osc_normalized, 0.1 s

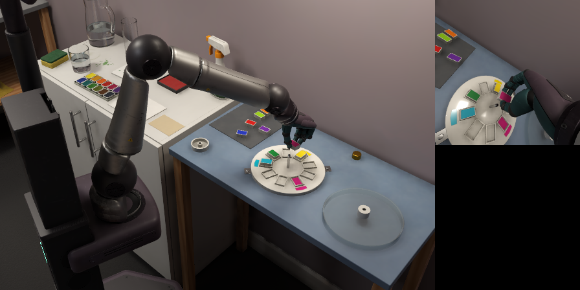R 582 -76 101, 0 0 -100, 99 17 0, 17, tips 15 30 124, 23 62 125, 6 62 125, -10 42 56, -22 42 51. Base. Camera -180 -966 1006, 39 68 -62, 87 -50 0

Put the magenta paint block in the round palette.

[-0.042, -0.095, -0.035, 0.000, 0.001, -0.106, 0.94, 0.000, 0.000, 0.000, 0.000, 0.000, 0.000, 0.000, 0.000, 0.000, 0.000, 0.000, 0.000, 0.000, 0.000, 0.000, 0.000, 0.000, 0.000]
